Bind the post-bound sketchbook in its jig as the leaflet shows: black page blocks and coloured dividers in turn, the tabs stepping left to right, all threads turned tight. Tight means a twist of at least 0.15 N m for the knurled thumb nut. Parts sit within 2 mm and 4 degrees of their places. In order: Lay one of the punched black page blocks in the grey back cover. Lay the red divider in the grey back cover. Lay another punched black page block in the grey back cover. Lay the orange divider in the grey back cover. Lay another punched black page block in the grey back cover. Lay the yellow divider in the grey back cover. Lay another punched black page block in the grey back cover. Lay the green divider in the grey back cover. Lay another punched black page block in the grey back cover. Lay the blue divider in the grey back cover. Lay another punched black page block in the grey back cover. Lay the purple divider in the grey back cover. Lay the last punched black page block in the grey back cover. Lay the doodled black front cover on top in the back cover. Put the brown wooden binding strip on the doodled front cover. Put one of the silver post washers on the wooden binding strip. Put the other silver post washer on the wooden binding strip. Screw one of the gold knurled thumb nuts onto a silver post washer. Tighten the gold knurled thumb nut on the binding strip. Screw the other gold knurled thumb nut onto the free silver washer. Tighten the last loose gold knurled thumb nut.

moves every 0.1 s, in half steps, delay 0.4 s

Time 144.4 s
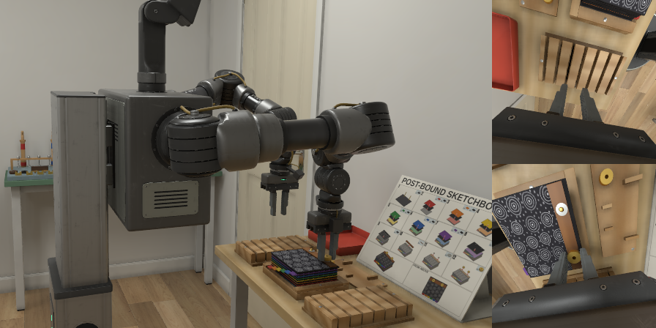C510 R559623577500600500596500527023e566529521 L530610639500600500408500460026e487514673

R497500499500574500500
R498500501500528500500
hold
hold
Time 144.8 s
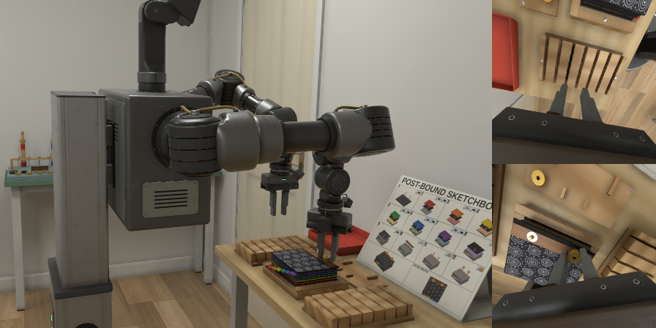C510 R559623577500600500582500442023e566530521 L530610639500600500408500460026e487514673

R498500501500450500510e496482506
R498500501500400500500
R497500499500378500500
R500500500500378500500e494470507
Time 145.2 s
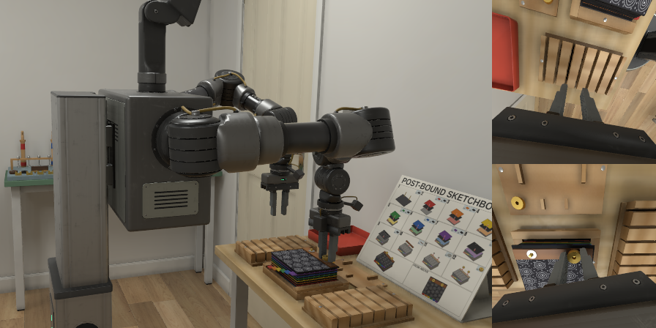C510 R559623576500600500558500419023e566531521 L530610639500600500408500460026e487514673

R500498500500378500500
R500498500500378500500
R500500500500378500500e489470514
R500500500500378500500
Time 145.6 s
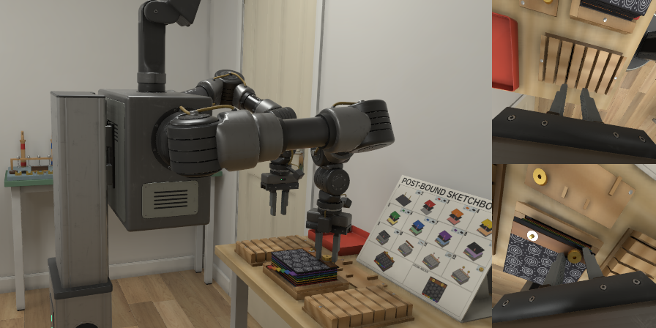C510 R559623577500600500593500463033e566527522 L530610639500600500408500460026e487514673

R500498500500378500500
R500498500500378500500
R500500500502378499500e494484505
R500500500502376499500e496490502
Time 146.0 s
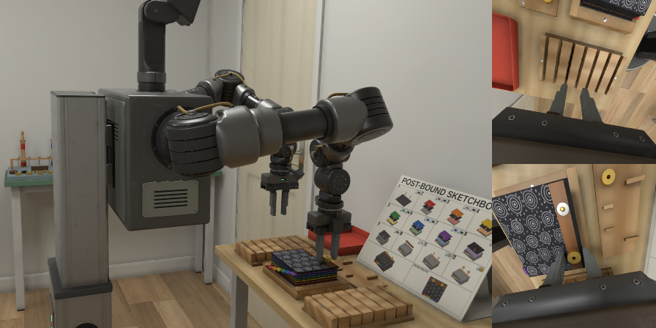C510 R559623577500600500592500539033e564521524 L530610639500600500408500460026e487513673

R499500498500376500500e500500500
R499498498500376500500e503504496
R500500500500378500500e500500500
R500500500500378500500e500500500
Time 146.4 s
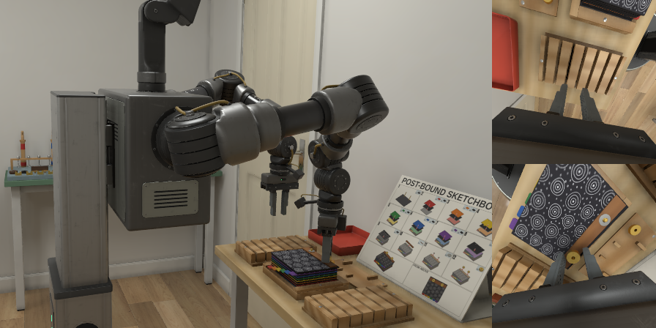C510 R559623577500600500527500596033e561516527 L530610639500600500408500460026e487513673

R500500500500376500500e500500500
R500500500500376500500e500500500
R500500500500378500500e503504496
R500500500500378500500
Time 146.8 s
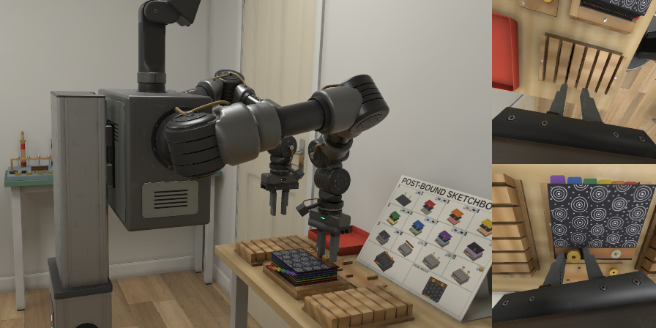C510 R559623576500600500433500574033e561516527 L530610639500600500408500460026e487514673

R500500500500378500500e501500497
R498498501500376500500
R499500498501378502500e501498497
R500500500500394500480
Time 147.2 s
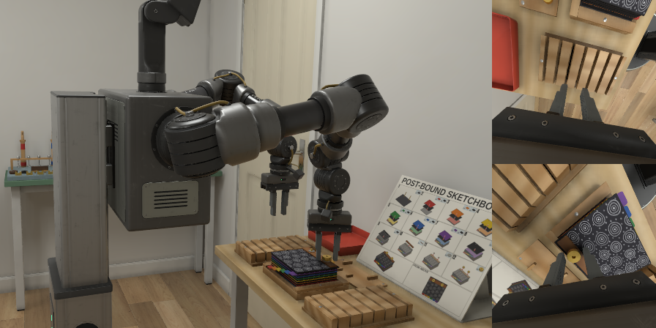C510 R559623577500600500400500505033e562516527 L530610639500600500408500460026e487513673

R502500499500478500500
R500500500500566500500
R500500500500614500500
R500500500500622500500
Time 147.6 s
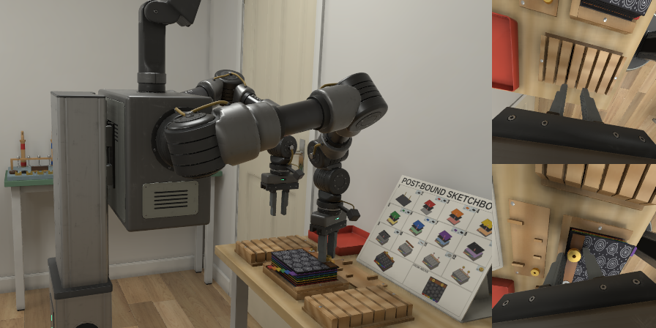C510 R559623577500600500443500418033e561515527 L530610639500600500408500460026e487514673

R500500500500622500500
R500500500500622500500
R500500500500624500500
R498500501500624500500
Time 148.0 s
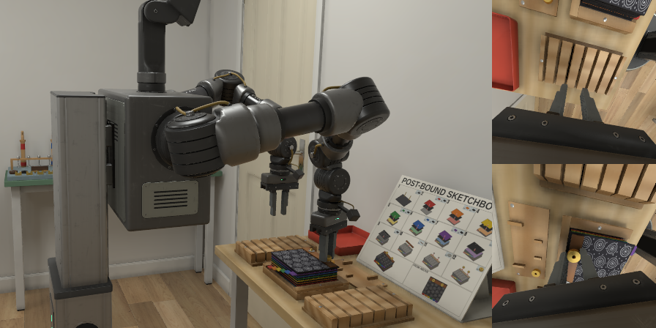C510 R559623577500600500425500434023e562518526 L530610639500600500408500460026e487514673

R498500501500624500500
R498500501500622500500e507524490
R498500501500622500500e500502500
R498500501500622500500
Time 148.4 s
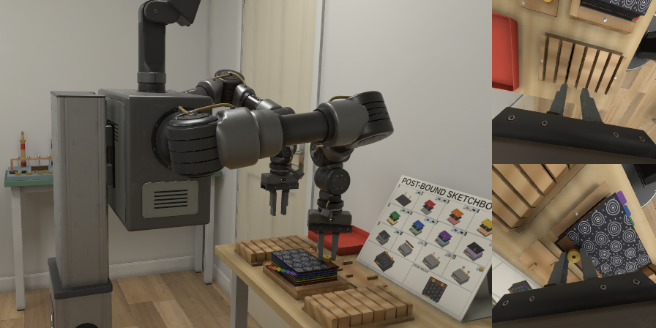C510 R559623577500600500402500517023e565525523 L530610639500600500408500460026e487514673

R498500501500622500500e500498500
R498500501500624500500
R498500501500624500500e500496500
R498500501500624500500e500496500
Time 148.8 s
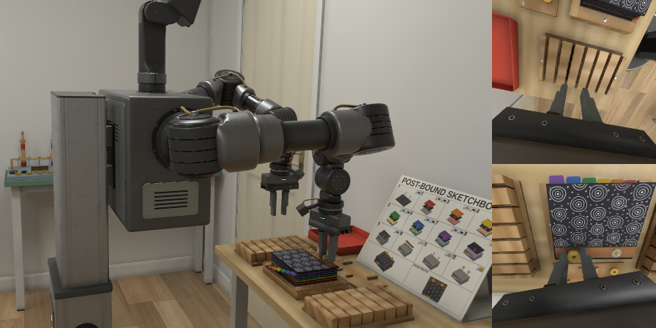C510 R559623576500600500452500588023e566529521 L530610639500600500408500460026e487514673

R498500501500624500500e499494503
R498500501500624500500e503504496
R500500500500622500500e500498500
R500500500500622500500e500504500
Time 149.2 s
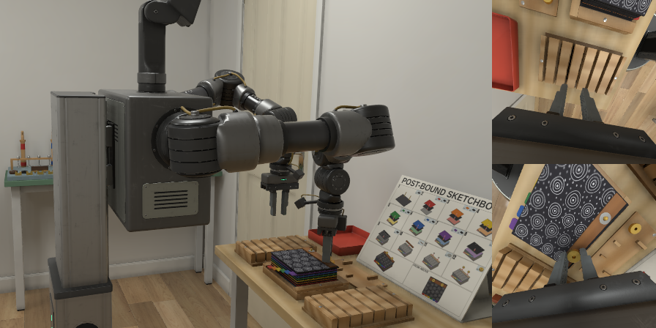C510 R559623576500600500539500592023e566529521 L530610639500600500408500460026e487514673

R500500500500624500500e500498500
R500500500500624500500e500504500
R500500500500622500500
R500500500500614500500e503512496
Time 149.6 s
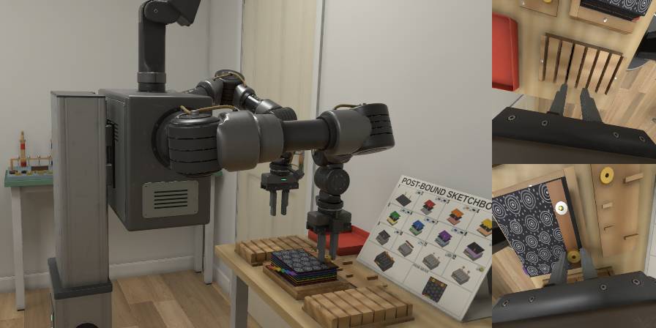C510 R559623576500600500596500527023e566529521 L530610639500600500408500460026e487514673

R500500500500574500500
hold
hold
R500500500500500500500
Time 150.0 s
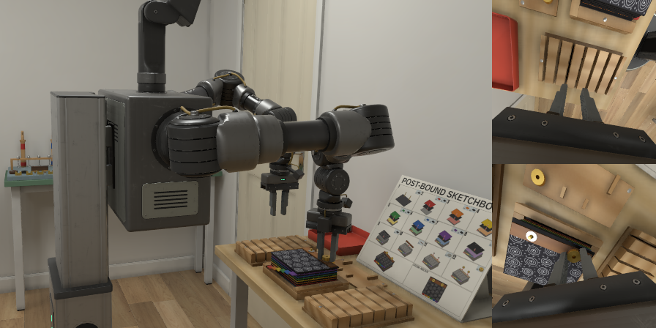C510 R559623576500600500581500442023e566531521 L530610639500600500408500460026e487514673

hold
R500500500500474500511
R500500500500426500500
R500500500500390500500e497474504
R500500500500378500500
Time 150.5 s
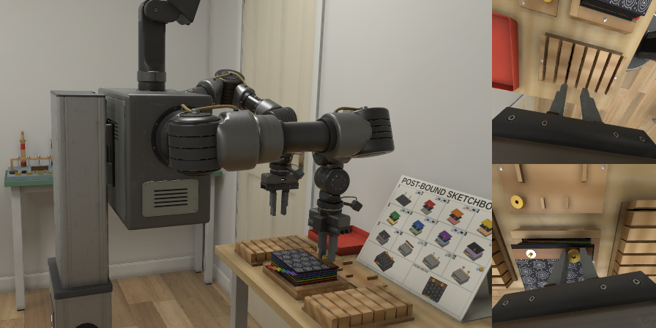C510 R559623576500600500559500419023e566531521 L530610639500600500408500460026e487513673

R500498500500376500500e492466511
R500498500500378500500
R500500500500378500500
R500500500500378500500e492474511
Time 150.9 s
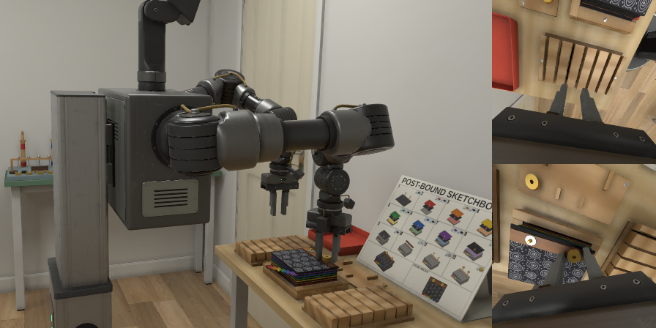C510 R559623577500600500588500453034e566529522 L530610639500600500408500460026e487513673

R500498500500376500500
R500498500500376500500e488468512
R499500498500378500500
R500500500500378500500e495488504
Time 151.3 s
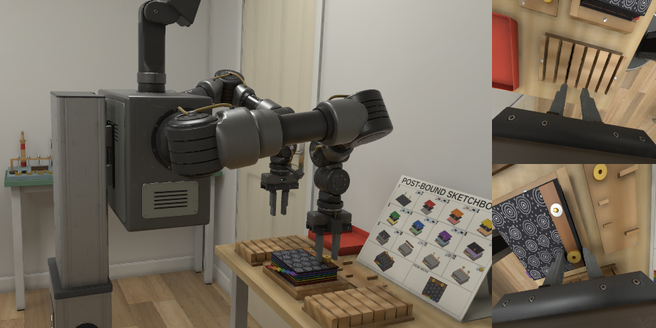C510 R559623577500600500596500528034e564523524 L530610639500600500408500460026e487514673

R498500501501378502500e500498500
R500500500501376502500e500498500
R499500498500376500500e500500500
R500500500502378499500
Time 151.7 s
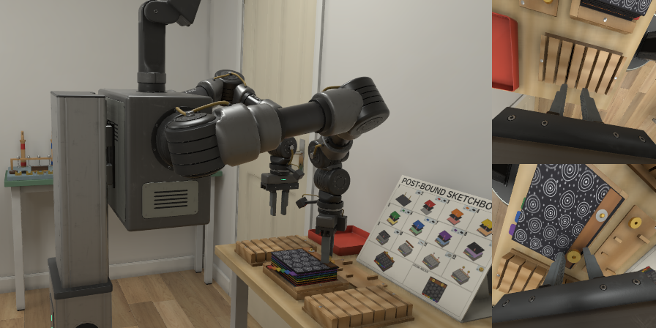C510 R559623577500600500537500593034e562517526 L530610639500600500408500460026e487514673

R500500500500378500500e501500497
R500498500500376500500e500500500
R499500498500378500500e500500500
R500500500500376500500e503504496
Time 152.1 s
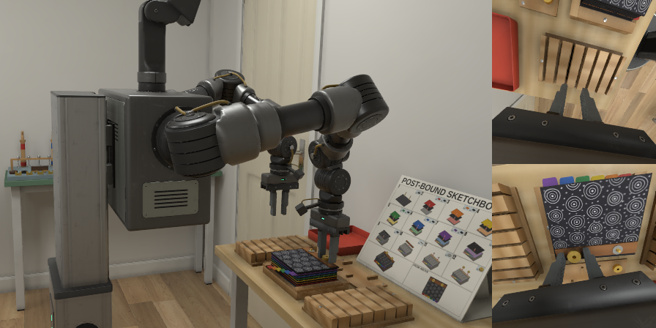C510 R559623576500600500441500581034e561516527 L530610639500600500408500460026e487513673

R500500500500378500500
R500500500500378500500e500500500
R498498501500378500500e500498500
R500500500501376502500e503504496
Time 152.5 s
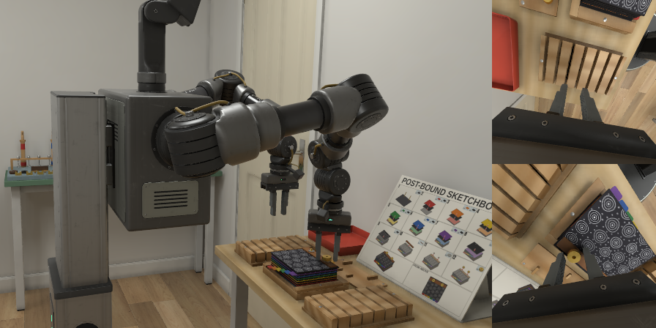C510 R559623576500600500400500505034e561516527 L530610639500600500408500460026e487514673

R500500500501430502480
R499500498500524500500
R500500500500596500500
R500500500500620500500
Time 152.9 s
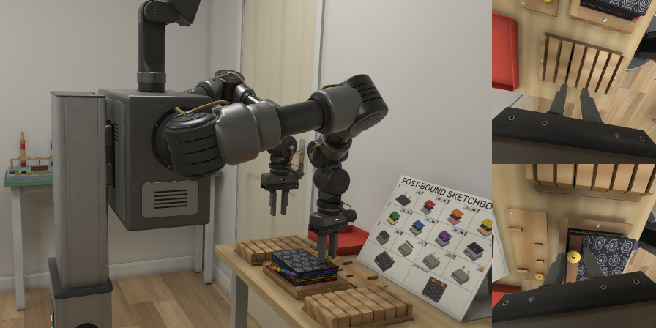C510 R559623577500600500433500425034e561516527 L530610639500600500408500460026e487513673

R500500500500624500500
R500500500500624500500
R500500500500622500500
R500500500500624500500
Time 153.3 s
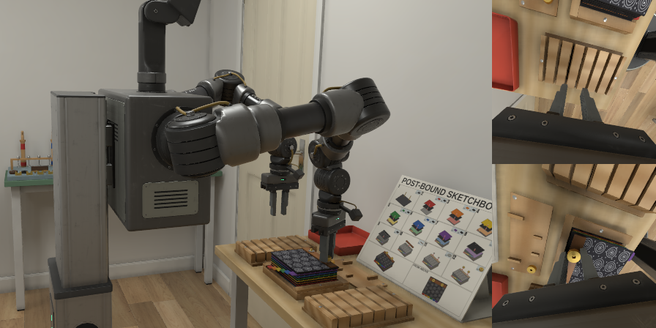C510 R559623577500600500433500426024e563518525 L530610639500600500408500460026e487514673

R500500500500624500500e506526493
R500500500500624500500
R500500500500624500500e500506500
R500500500500624500500
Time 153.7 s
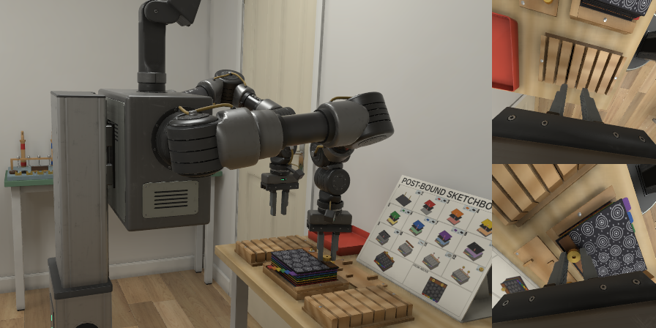C510 R559623577500600500400500506024e565525523 L530610639500600500408500460026e487514673

R498500501500622500500e500498500
R498500501500624500500e499500503
R498500501500624500500e499496503
R498500501500622500500e500500500
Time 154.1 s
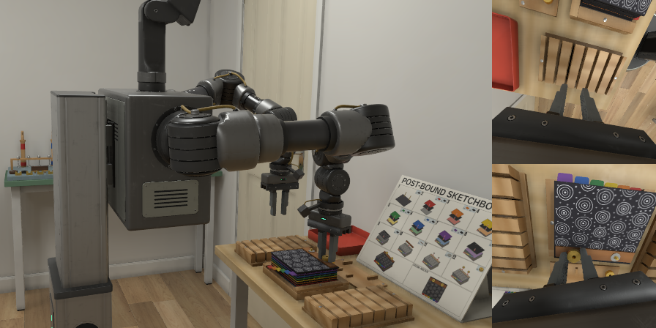C510 R559623577500600500434500575024e566529521 L530610639500600500408500460026e487514673

R498500501500622500500e500498500
R498500501501624502500e501504497
R498500501501624502500e500498500
R498500501500624500500e499502503
